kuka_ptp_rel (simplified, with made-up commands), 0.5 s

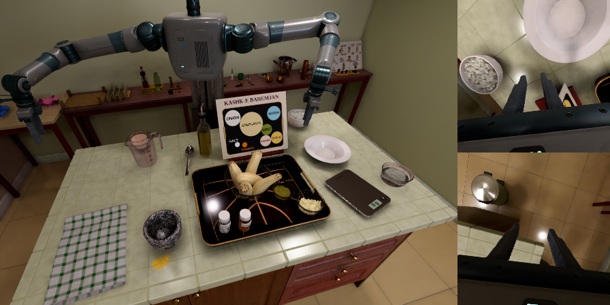R joints 47 79 -51 86 -106 83 -113, 521 -693 153, 7 -14 -99, -88 -48 0, 64. L joints 70 111 -95 125 -94 74 -78, 223 594 142, -14 -3 -99, 99 -4 -14, 32. Torso joints 891. Base. Camera 1266 322 777, -76 -10 -65, -12 99 -1

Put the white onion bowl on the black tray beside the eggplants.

R: PTP_REL {A1 0.08, A2 -0.20, A3 -0.02, A4 -0.19, A5 -0.12, A6 0.10, A7 -0.04}
L: PTP_REL {A1 -1.30, A2 9.15, A3 -8.91, A4 4.89, A5 -7.04, A6 -6.77, A7 -2.75}
